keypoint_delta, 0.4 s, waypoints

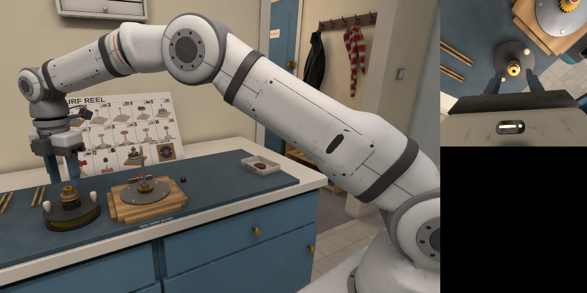R -372 264 552, 1 100 0, 95 -1 -32, 54. Camera 381, 0 31 95, 100 1 0

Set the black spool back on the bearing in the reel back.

R501556500499500501499500501
